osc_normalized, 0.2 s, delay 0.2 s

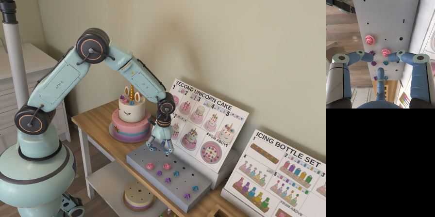R 462 -184 103, -1 -2 -100, 97 -22 0, 36, tips 0 -26 132, 23 13 133, -22 13 132. Base. Camera 62 -872 845, 41 73 -54, 89 -44 8

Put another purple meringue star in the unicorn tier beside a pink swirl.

[-0.013, -0.220, -0.144, 0.006, -0.010, 0.028, 0.49, 0.000, 0.000, 0.000, 0.000, 0.000, 0.000, 0.000, 0.000, 0.000, 0.000, 0.000, 0.000]
